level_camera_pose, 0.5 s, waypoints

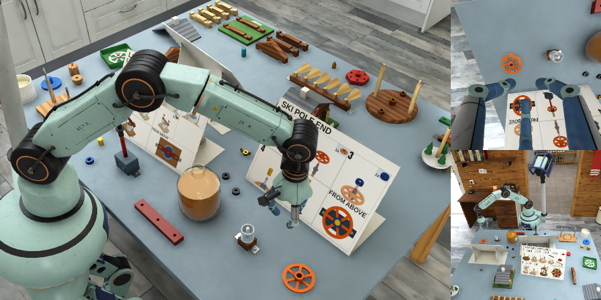R 153 935 728, -1 100 0, -11 0 99, 40, tips 0 -28 146, 24 14 147, -24 14 147. Base. Camera 1169, 0 70 72, 100 0 0
R538734432499600500489500599040t500500500i500500500m500500500 B500500500

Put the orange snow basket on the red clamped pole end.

R550779422499600500475500597040t500499500
